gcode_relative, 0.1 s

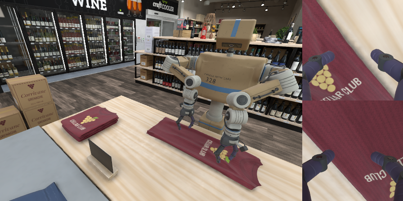R 383 -89 920, 0 0 -100, -81 59 0, 53, tips 0 -35 146, 0 35 147. L 494 177 920, 5 6 -100, 81 -59 1, 53, tips 0 35 146, 0 -35 146. Base. Camera 1120 186 1469, -72 -54 -44, -61 79 3

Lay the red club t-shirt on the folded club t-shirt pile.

T1 G91 G1 X-4.7 Y12.2 Z2.9 A0.1 B0.0 C-1.5 S53.2
T2 G91 G1 X0.5 Y-7.3 Z2.4 A0.2 B-0.2 C-2.0 S54.1
